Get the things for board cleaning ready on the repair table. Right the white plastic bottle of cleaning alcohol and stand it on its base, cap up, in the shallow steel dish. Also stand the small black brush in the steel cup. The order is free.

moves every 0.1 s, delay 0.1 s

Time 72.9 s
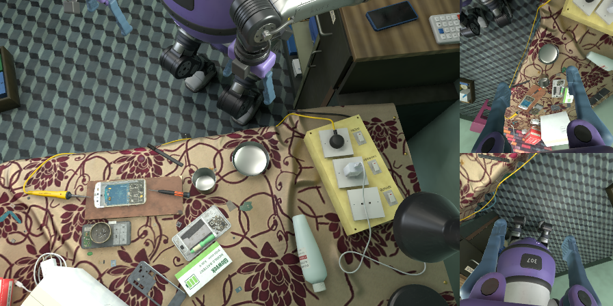C570 R426678399500600500422500562100e383637465 L510678352500600500578500438100e579634392

hold
L501500500
L503501498
L506502495500499502500
L511504491500499503500e510510502
L515507488499499503500e512512503
L518509485499499504500e514516503
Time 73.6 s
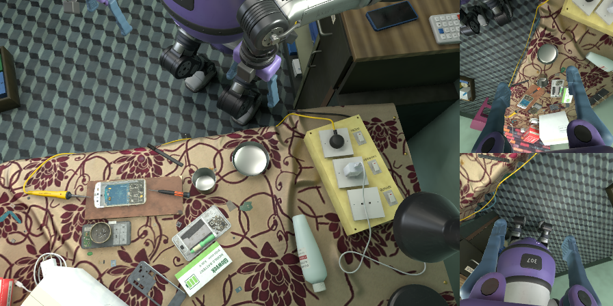C570 R426678399500600500422500562100e383637465 L513678350498600500579502439100e581636392

L520512483499499505500e516521503
L521517482500500506500e516526502
L520522482500501506500e515531500
L518527482500502506500e513535498
L513532482500503506500e510538496
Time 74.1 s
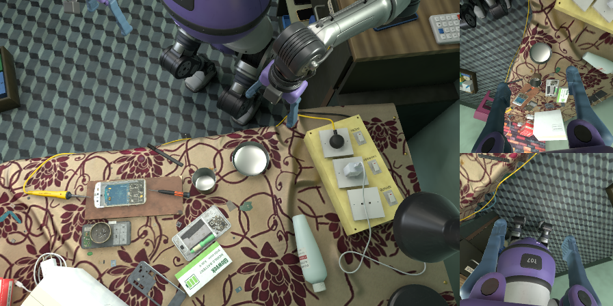C570 R426678399500600500422500562100e383637465 L523687341487599499579510439100e589650393

L506537483500505506500e505541493
L498540484500508505500e499540490
L489542486500510505500e493540486
Re500501500 L479543488500513504500e486542484
L469541490499516503500e479541480
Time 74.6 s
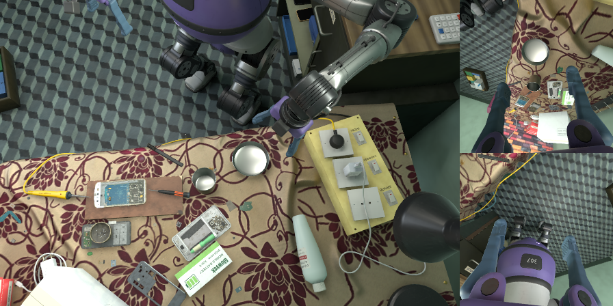C570 R426678399500600500422500562100e383637465 L525707332476597502569519430100e591672389

L458536491497519503500e472534477
L452533496497521502500e468527477
L449525499496523501500e464521477
L447519503496525500500e462514478
L446512506495527499500e459507478
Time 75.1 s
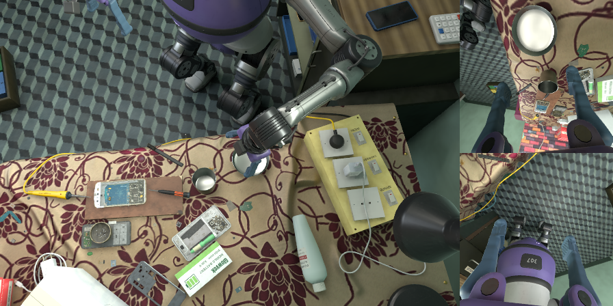C570 R426678399500600500422500562100e383637465 L499727328474596509533518407100e570691374

L448506507495527498500e458501480
L453502509494526496500e458496482
L458498509494526496500e461491485
L462495508494525496500e463487487
L467492506493522495500e466486490
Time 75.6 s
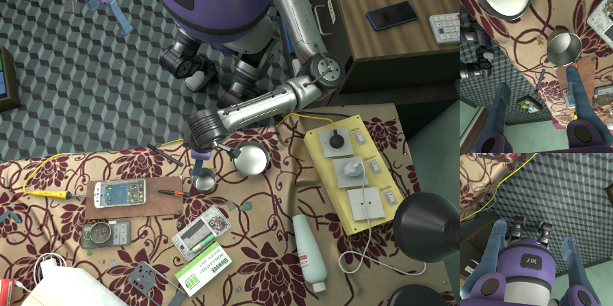C570 R426678399500600500422500562100e383637465 L475729332484598511488509401100e552690365

L473491506493519495500e471487493
L478491505494516495500e476484495
L482492503495513496500e478486496
L486493501496511496500e483490498
L491495501497508497500e489492499
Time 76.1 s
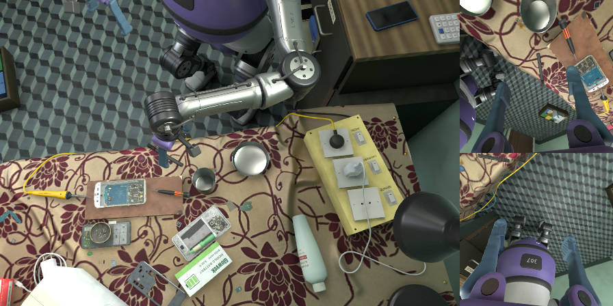C570 R426678399500600500422500562100e383637465 L460725334497600503454501411100e536682361

L495496501498504498500
hold
hold
L500506500500500501460
L500513500500500501460
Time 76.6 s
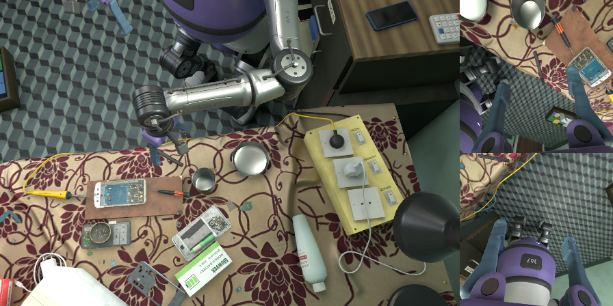C570 R426678399500600500422500562100e383637465 L458723335500600500448500415100e533679361

L500524500500500500460
L500534499500500500462
L500541500
L500542500
L500539500e500514502
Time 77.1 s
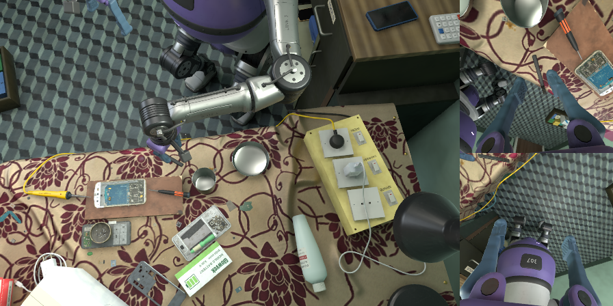C570 R426678399500600500422500562100e383637465 L458738335500600500448500415038e533686361

L500534500e500511502
L500527500e500509502
L500520500
L500513500
L500508500
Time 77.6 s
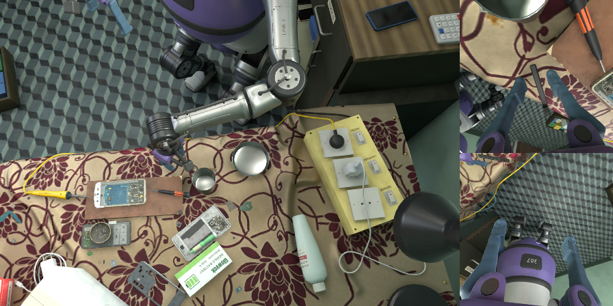C570 R426678399500600500422500562100e383637465 L458755335500600500448500415038e533692362

L500504500
L500502500
hold
L500500500500500500462
hold
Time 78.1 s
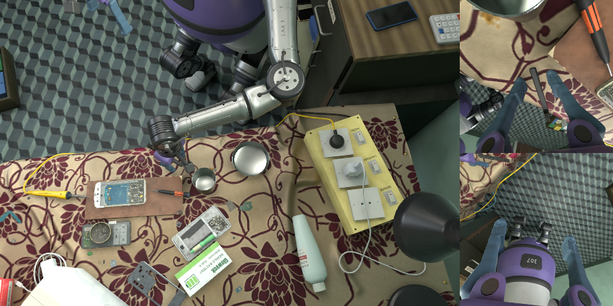C570 R426678399500600500422500562100e383637465 L458757334500600500448500415038e532693362

hold
hold
hold
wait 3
L500497500
L500494500
